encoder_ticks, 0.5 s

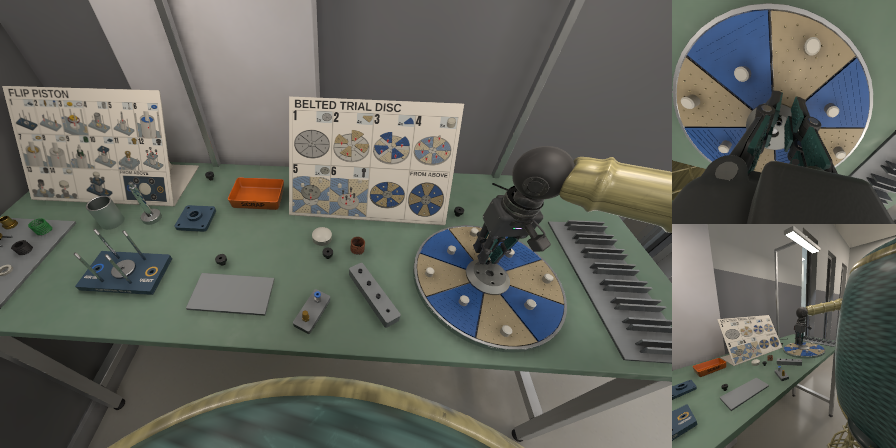R joints 103 53 73 122 -90 -77 50, 636 -180 58, 8 3 -100, 32 -95 0, 16. Torso joints 603. Base. Head 17 47. Camera 127 22 601, 66 20 -73, 29 -96 0
3220,2645,2880,3439,1019,1171,2620,16,603,0,0,2048,2237,2580

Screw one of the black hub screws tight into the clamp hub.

3210,2648,2893,3438,1067,1181,1961,16,602,0,0,2048,2237,2579
